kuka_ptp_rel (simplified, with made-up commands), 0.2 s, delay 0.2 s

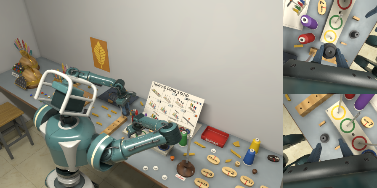R joints 124 49 -131 130 -86 41 6, 376 -118 143, 17 39 -90, 93 -37 2, 54. L joints 113 19 -113 89 -64 67 -19, 487 24 190, 4 -17 -98, -99 -16 -1, 36. Torso joints 410. Base. Camera -440 -798 1204, 65 49 -58, 59 -81 -2

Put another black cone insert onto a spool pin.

R: PTP_REL {A1 -9.90, A2 -3.82, A3 5.24, A4 1.04, A5 -13.60, A6 7.84, A7 19.51}
L: PTP_REL {A1 0.19, A2 0.07, A3 0.10, A4 0.05, A5 0.12, A6 0.17, A7 0.00}
L: GRIP(0.0)
SET_torso({t1 -1.8})
